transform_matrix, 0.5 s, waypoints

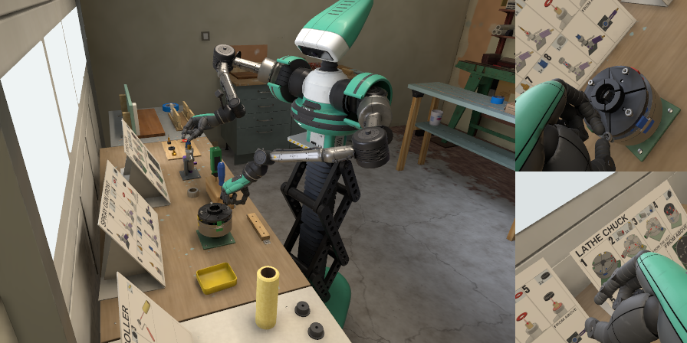R 501 -222 323, 79 21 -57, 25 -97 0, 7, tips 15 31 125, 16 63 125, 6 43 74, -10 40 66, -22 39 59. L 475 56 151, -1 1 -100, -78 62 1, 0, tips 17 -35 107, 19 -54 108, 7 -43 69, -10 -41 62, -21 -40 56. Base. Camera 1074 959 832, -55 -71 -45, -80 60 3
right matrix: 0.552 0.252 0.795 0.501 0.144 -0.968 0.206 -0.222 0.821 0.001 -0.571 0.323; gripper: 0.007; thumb: 0.015 0.031 0.125; index: 0.016 0.063 0.125; middle: 0.006 0.043 0.074; ring: -0.010 0.040 0.066; little: -0.022 0.039 0.059
left matrix: -0.621 -0.784 -0.006 0.475 -0.784 0.621 0.008 0.056 -0.002 0.009 -1.000 0.151; gripper: 0.000; thumb: 0.017 -0.035 0.107; index: 0.019 -0.054 0.108; middle: 0.007 -0.043 0.069; ring: -0.010 -0.041 0.062; little: -0.021 -0.040 0.056
base: 0.000 0.000 0.000

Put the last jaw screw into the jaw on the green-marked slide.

right matrix: 0.552 0.252 0.794 0.502 0.145 -0.968 0.207 -0.222 0.821 0.001 -0.571 0.323; index: 0.015 0.063 0.125; ring: -0.010 0.041 0.066; little: -0.021 0.039 0.059
left matrix: -0.620 -0.785 -0.002 0.538 -0.785 0.620 0.006 0.049 -0.004 0.005 -1.000 0.137; thumb: 0.018 -0.038 0.105; index: 0.020 -0.053 0.107; middle: 0.007 -0.044 0.069
